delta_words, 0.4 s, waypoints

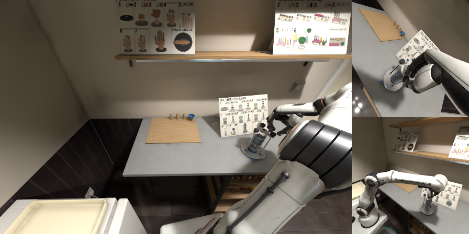R 544 426 479, 1 100 1, -46 -1 89, 15, tips 21 48 176, 34 85 178, 9 85 178, -14 57 94, -30 56 85. Base. Camera 1553, 0 57 82, 100 0 0

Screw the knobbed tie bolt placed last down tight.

R down 1 away 1 tipnear 1 ccw 29 tipleft 1 close 1t500500500i500499499m500500500r500500500l500500500 B500500500
